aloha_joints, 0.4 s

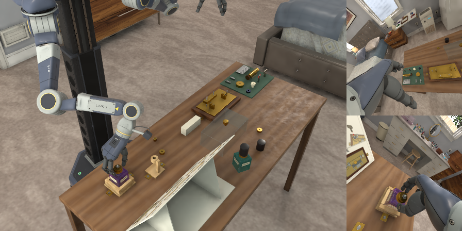R joints 23 47 -73 68 13 -107 119, 524 -220 101, 0 0 -100, 11 -99 0, 38, tips 15 20 124, 24 74 125, 6 74 125, -10 41 63, -22 40 57. L joints 107 66 -37 118 68 -113 20, 261 500 424, 0 0 -100, -82 -57 0, 96, tips 15 12 123, 21 -106 124, 4 -106 125, -13 -107 122, -28 -104 102. Torso joints 677. Base. Camera 1295 -602 1091, -57 49 -66, 65 76 0
[1.865, 1.158, -0.649, 2.063, 1.184, -1.967, 0.342, 1.00, 0.015, 0.012, 0.123, 0.021, -0.106, 0.124, 0.004, -0.106, 0.125, -0.013, -0.107, 0.122, -0.028, -0.104, 0.102, 0.404, 0.825, -1.270, 1.190, 0.226, -1.859, 2.081, 0.40, 0.015, 0.020, 0.124, 0.024, 0.074, 0.125, 0.006, 0.074, 0.125, -0.010, 0.041, 0.063, -0.022, 0.040, 0.057, 0.677, 0.000, 0.000, 0.000]

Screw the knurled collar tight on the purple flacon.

[1.862, 1.161, -0.648, 2.060, 1.184, -1.968, 0.344, 1.00, 0.015, 0.012, 0.123, 0.021, -0.106, 0.124, 0.004, -0.106, 0.125, -0.013, -0.107, 0.122, -0.028, -0.104, 0.102, 0.850, 0.847, -1.663, 1.555, 0.204, -1.368, 1.434, 0.40, 0.015, 0.020, 0.124, 0.024, 0.073, 0.125, 0.006, 0.073, 0.126, -0.010, 0.041, 0.066, -0.022, 0.040, 0.058, 0.676, 0.000, 0.000, 0.000]
